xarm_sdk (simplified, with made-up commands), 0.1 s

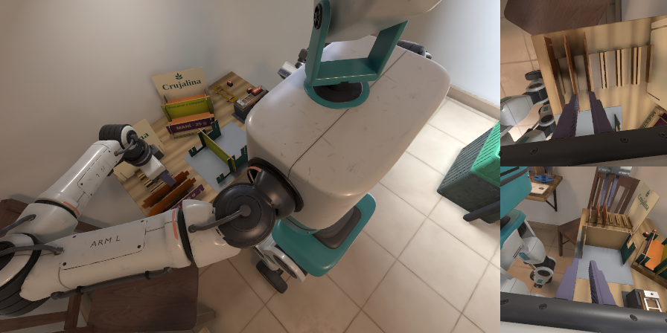R 315 -151 158, 2 82 -57, 100 -3 0, 22. L 406 268 112, 1 -11 -99, 100 -2 1, 22. Base. Camera -41 295 772, 37 -32 -87, -72 -70 -4
right.set_servo_cartesian([315.2, -151.4, 157.5, 179.5, -55.2, 88.8])
right.set_gripper_position(147)
left.set_servo_cartesian([406.3, 267.9, 112.5, 179.5, 6.1, 88.9])
left.set_gripper_position(148)
base.move(0.0, 0.0, 0.0)

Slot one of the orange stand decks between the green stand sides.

right.set_servo_cartesian([315.4, -151.3, 157.2, 179.6, -55.2, 88.8])
left.set_servo_cartesian([388.0, 291.0, 98.5, 180.0, 0.6, 88.9])
